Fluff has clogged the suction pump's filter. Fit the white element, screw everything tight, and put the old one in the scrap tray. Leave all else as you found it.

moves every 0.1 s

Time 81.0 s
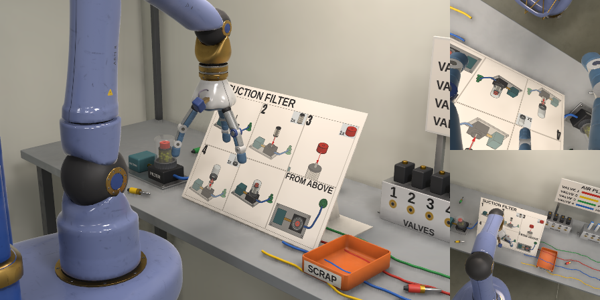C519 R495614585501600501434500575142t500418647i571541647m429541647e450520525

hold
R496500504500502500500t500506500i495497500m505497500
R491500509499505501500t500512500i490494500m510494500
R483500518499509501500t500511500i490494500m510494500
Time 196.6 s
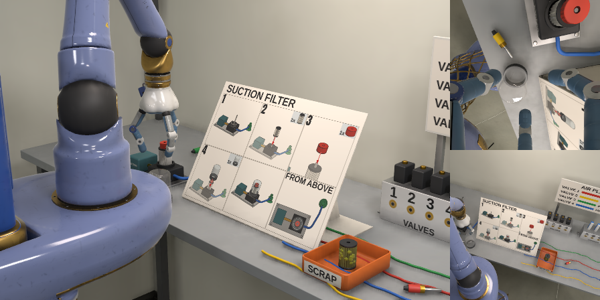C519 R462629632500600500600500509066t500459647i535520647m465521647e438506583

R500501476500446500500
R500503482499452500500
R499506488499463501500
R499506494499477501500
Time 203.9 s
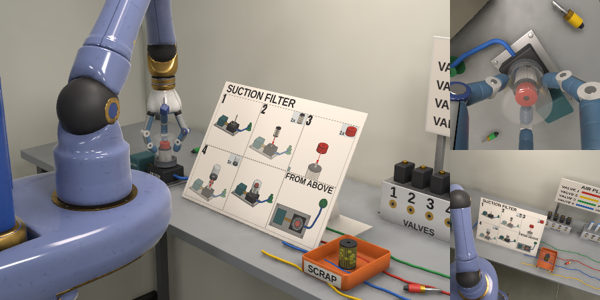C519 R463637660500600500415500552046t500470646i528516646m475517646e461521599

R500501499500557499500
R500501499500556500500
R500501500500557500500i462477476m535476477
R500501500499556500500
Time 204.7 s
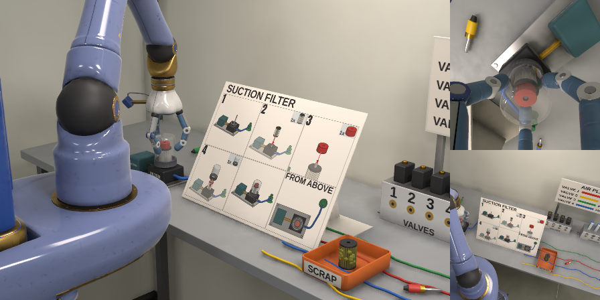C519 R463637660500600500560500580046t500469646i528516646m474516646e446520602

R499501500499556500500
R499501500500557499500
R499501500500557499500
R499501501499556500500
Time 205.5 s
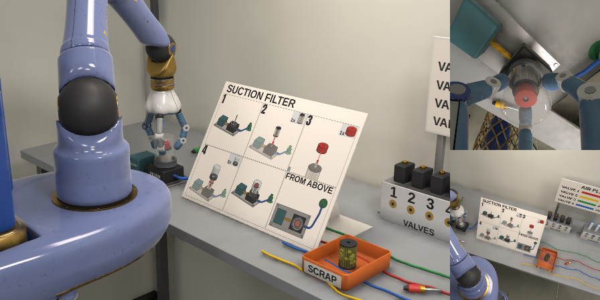C519 R463637660500600500573500432046t500469646i528516646m474516646e432523605

R500501502500556500500
R500501502499556500500
R500501501499556500500e476513507
R501501502500557499500
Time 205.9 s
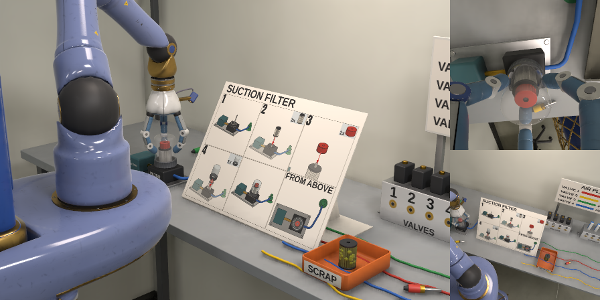C519 R463637660500600500498500400046t500470646i528517646m474516646e424527608

R501501502500553499500
R501501501500532500500
R500500501500512500500
hold
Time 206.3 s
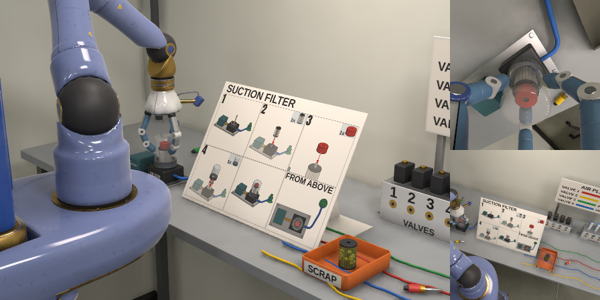C519 R463637660500600500459500409046t500470646i528517646m474516646e419530609

hold
Rt500523491i470481484m529482484
Rt500508497i489493496m511493496
Rt500499500i500500501m500500501
R501501501t500499500i501500500m499500500
Rt500498500i501500500m499500500
R500501501t500498500i501500500m499500500
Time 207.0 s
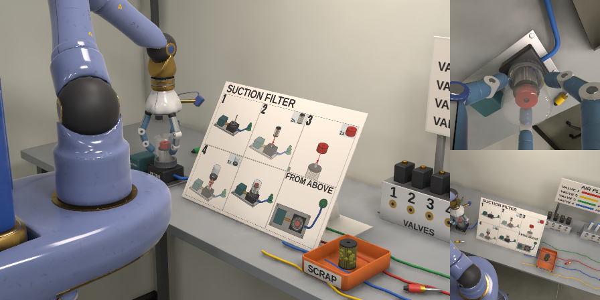C519 R463637661500600500460500409051t500468646i530518647m471518647e419530609

Rt500495500i504502500m496502500
Ri505502500m494502500
Rt500496501
Ri501500500m498500500
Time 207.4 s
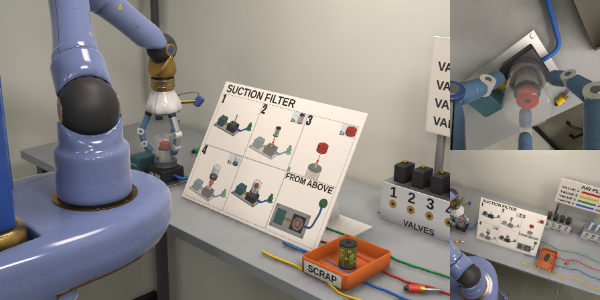C519 R463638661500600500459500409061t500463646i534520647m466520647e419530609

R500500499500497500500
R500500499500478500500
R500499499500457500500
R501499499500447501500
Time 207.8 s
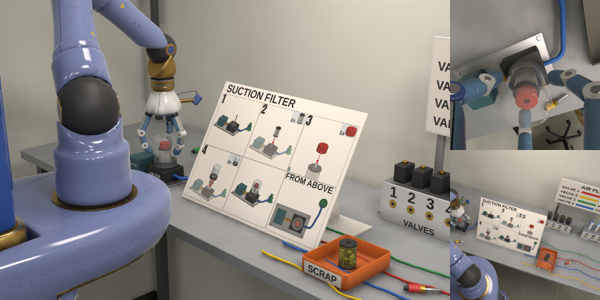C519 R463638661500600500491500400062t500461647i534520647m466519647e422528608

R501499499500445501500
R501499500500446501500
R500500500500446501500e514494497
R500500500501446500500
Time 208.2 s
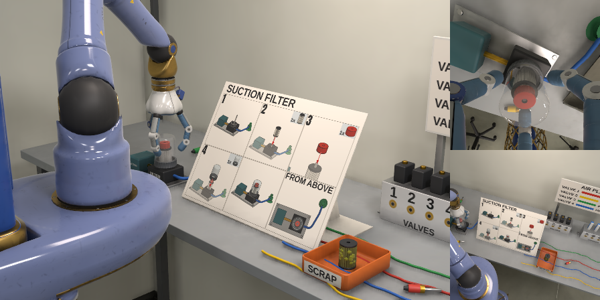C519 R463637660500600500567500426062t500461647i534520647m466519647e429525607

R500500500501446500500
R500499500500446501500
R500499499500446501500
R500499500500446501500
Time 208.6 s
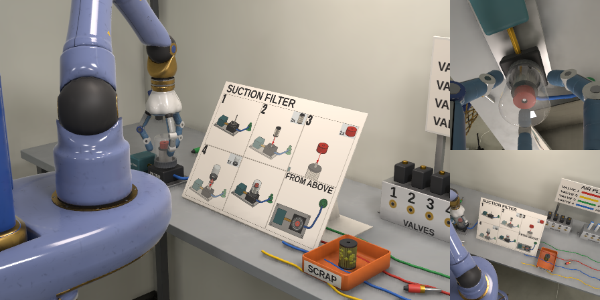C519 R463637660500600500600500498062t500461647i534520647m466519647e436522605

R500500500500446501500
R500500500500446501500
R500499500500445501500
R501499500500445500500
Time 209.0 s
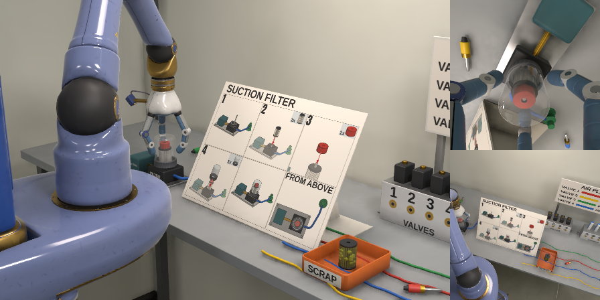C519 R463637660500600500569500572062t500461647i534520647m466519647e444520603

R501500500500446501500
R500500500500447501500
R500500500500446501500
R500500499500446501500
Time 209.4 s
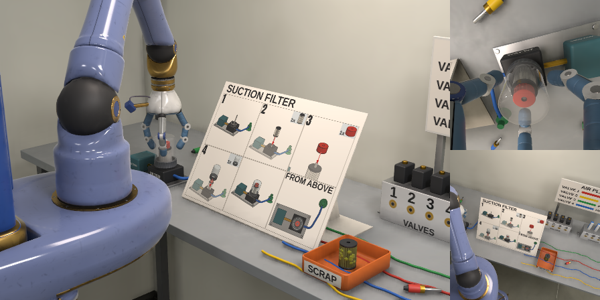C519 R463637660500600500494500600062t500461647i534520647m466519647e451520602

R500500500500446501500e512500497
R500499500500446500500
R500499500500446500500
R500500499500446501500
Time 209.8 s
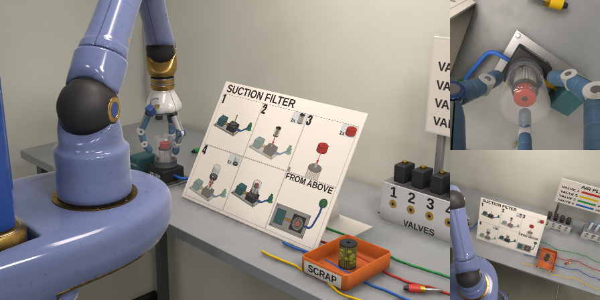C519 R463637660501600500423501564062t500461647i534520647m466519647e457520600

R500500500500446501500
R500500500501446501500
R500499500501446501500
R501499500500446500500
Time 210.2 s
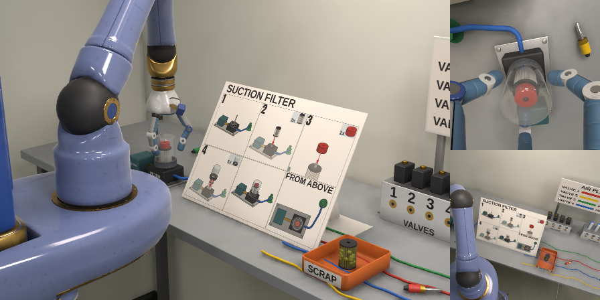C519 R463637660500600500401500487062t500461647i534520647m466519647e464522599

R500500500500446500500
R500500500500446501500
R500500499500446501500
R500500500500447501500
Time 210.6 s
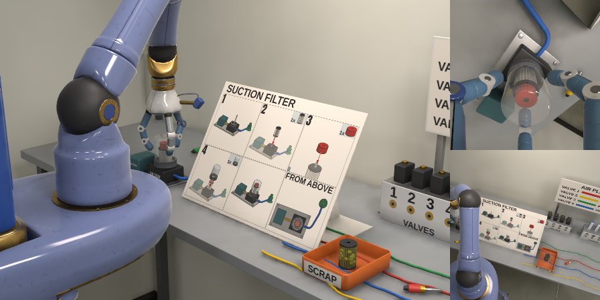C519 R463637660500600500442500418062t500461647i534520647m466519647e472524597

R500499500500450501500
R500500500501468500500
hold
R500500500500499500500
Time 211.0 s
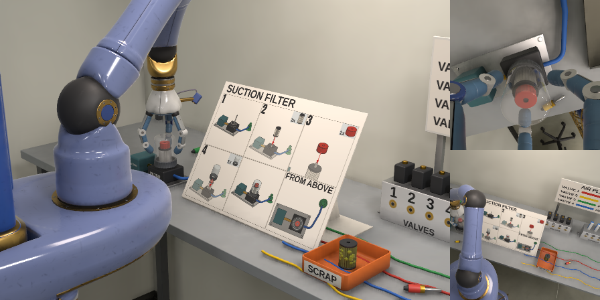C519 R463637660500600500487500401062t500461647i534520647m466519647e476526596

hold
hold
Rt500503500i498498500m503499500
Rt500505500i496497500m505497500
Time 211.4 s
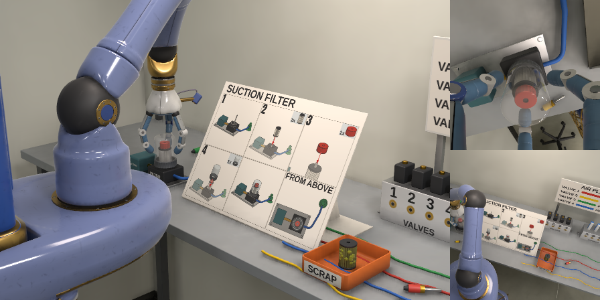C519 R463637660500600500486500401059t500463647i533519647m467519647e476526596

Rt500505500i496497500
Rt500505500i496498500m505497500
Rt500505500i496498500m501500500
Rt500505500i496498500
Rt500506498i493496498m508495497
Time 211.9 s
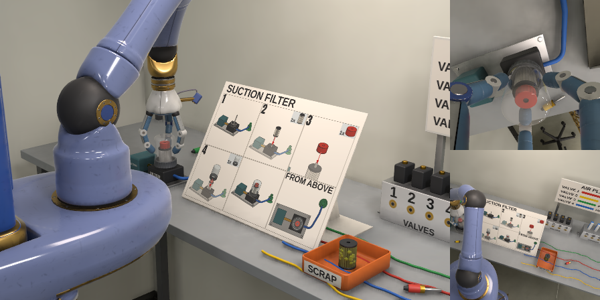C519 R463637661500600500486500401050t500469647i528517647m470518647e476526596

Rt500518493i479487490m524485489
Rt500528486i466480479m537478478
Rt500532484i462478476m540477475
R500499499500504500500t500531484i463479476m539477475
R500499499500523500500i464479477
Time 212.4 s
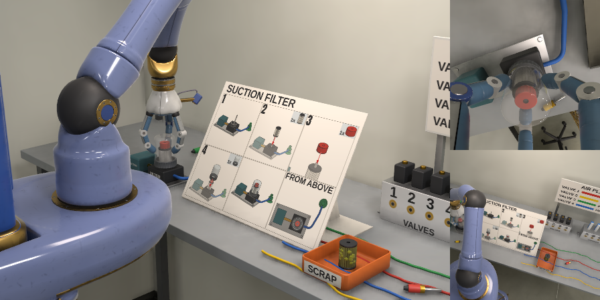C519 R463637660500600500486500401046t500470646i527515646m472517646e476526596

R500499499500543500500m538476475
R500499499500553499500i463480477e480491503
R500499499499555499500
R500499499499555500500
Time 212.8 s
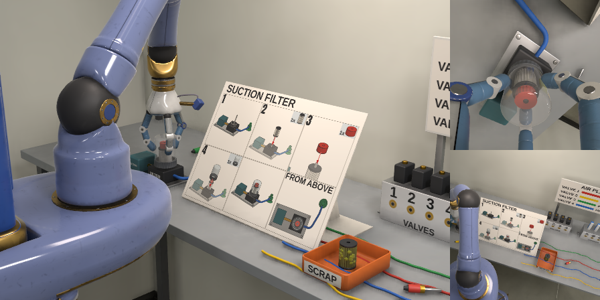C519 R463637660500600500422500437046t500470646i527515646m472517646e469523598

R500499499500555500500
R499499500500555499500
R499499500499554499500
R500499500499555499500
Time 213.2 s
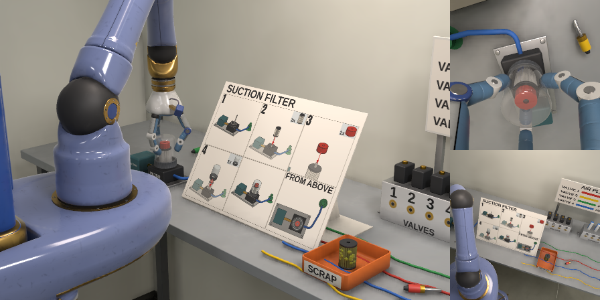C519 R463638660500600500401500514046t500471646i527515646m472517646e462521599

R500499501500555499500
R500499501500554499500
R500499501500555500500m537475476
R500499501499555500500
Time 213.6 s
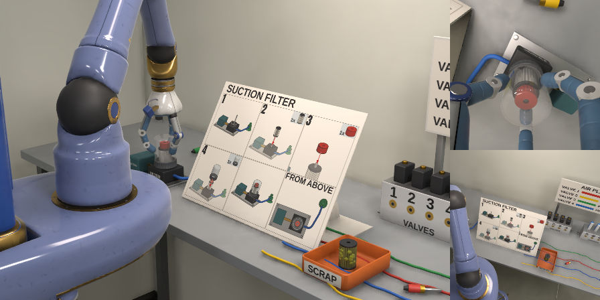C519 R463638660500600500444500583046t500470646i528515646m473517646e456520600

R500499501499555499500i462482477m536475476e480500505
R501500501499554499500
R501500501500555499500
R501499501500555499500
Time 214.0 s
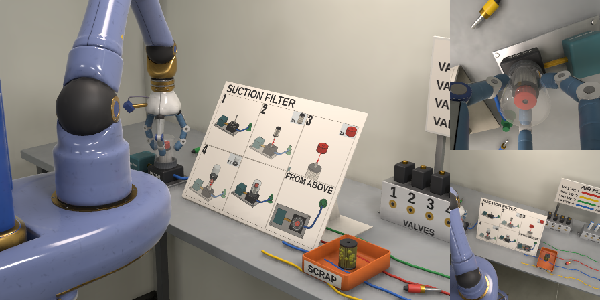C519 R463638660500600500523500597046t500470646i527515646m472517646e448520602

R501499501500555499500
R502500501500555500500
R502500500500555500500
R502499500499554499500
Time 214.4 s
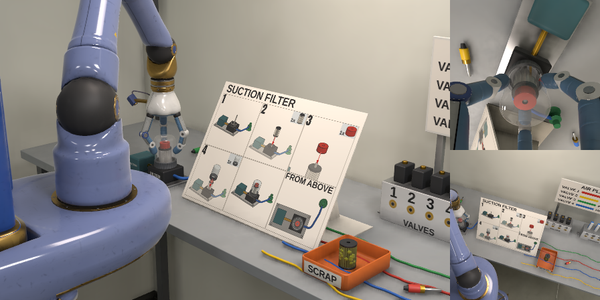C519 R463638660500600501587500549046t500470646i527515646m472516646e441521604

R502500500499555499500
R501500500500555500500
R501499499500555500500e481505505
R501500499499555499500
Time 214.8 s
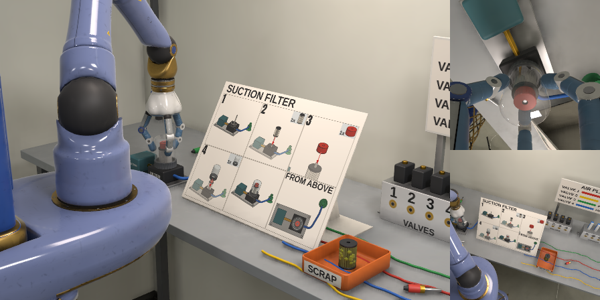C519 R463638660499600500595501469046t500470646i526515646m472516646e434523606

R501500499499555499500
R501499499500555499500
R501499499500552499500
R500499499500543500500
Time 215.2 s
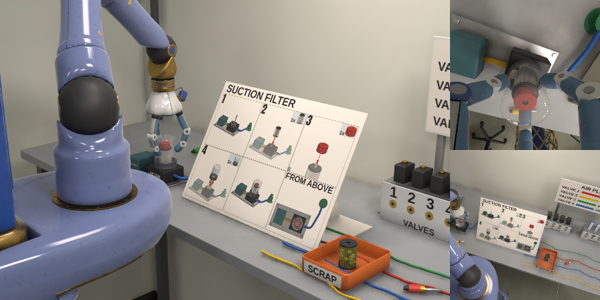C519 R463638660500600500542500409046t500470646i527515646m472517646e426526608

R500499499500533500500
R500499499500529500500i461483477m535473476
R500499500499527500500
R501499500499517500500i458487476m532470476
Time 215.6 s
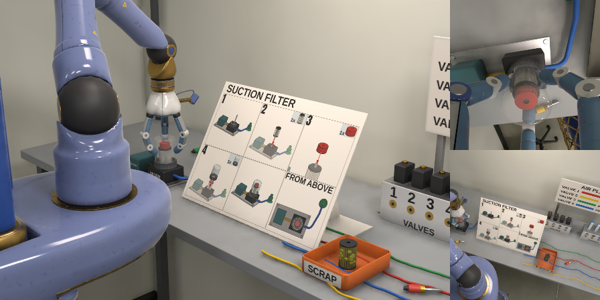C519 R463638660500600500499500400046t500470646i531509646m477521646e423528609

Ri456491477m530468476
Ri455493477m529465476
R501499499500502500500
Rt500524490i463492483m526472482
Rt500508498i488497497m509491497
Rt500499500i500500501m499500500
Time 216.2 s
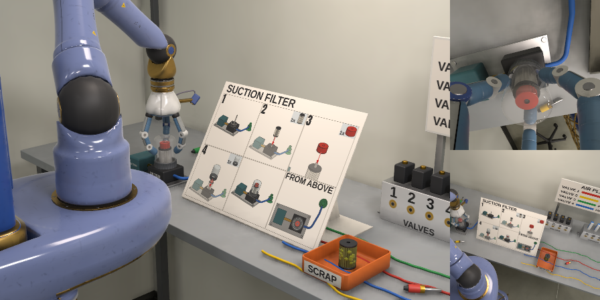C519 R463638660500600500495500400047t500470646i532508646m477522646e422528609

Rt500499500i500501500m499500500
Rt500499500i500502500m498500500
Rt500499500i501502500m498500500
Rt500495500i504505500m495501500
